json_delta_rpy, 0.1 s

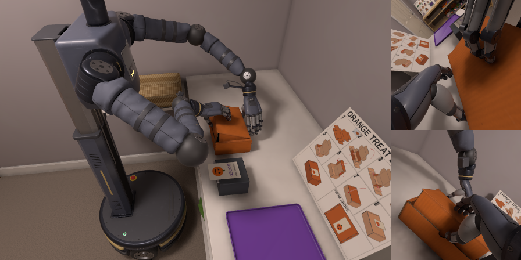R 456 -15 905, 37 11 -92, 89 26 38, 58, tips 15 11 125, 21 84 125, 4 84 125, -12 85 122, -28 87 109. L 592 -5 856, -1 0 -100, -7 100 0, 96, tips 16 12 123, 21 -105 124, 4 -107 125, -12 -107 122, -28 -105 102. Base. Camera 316 -847 1602, 3 74 -67, 100 -7 -3

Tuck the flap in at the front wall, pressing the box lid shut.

{"right": {"position": {"x": -2.3, "y": 0.0, "z": -2.3}, "rotation": {"roll": -0.8, "pitch": 3.2, "yaw": 0.0}, "grip": 0.64}, "left": {"thumb": {"thumb_x": 0.0, "thumb_y": -1.3, "thumb_z": 0.6}}}
